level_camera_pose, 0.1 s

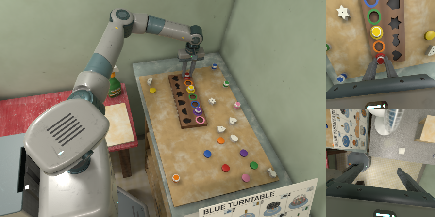R 218 548 -143, 0 100 0, 24 0 -97, 128. L 193 973 947, 0 100 0, -98 0 -18, 29. Base. Camera 1888, 5 81 59, 100 -6 0
R554637214500600500524500403128 L548743487500600500402500482029 B500500500

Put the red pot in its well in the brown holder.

R555637214 L548743487500600500402500482039
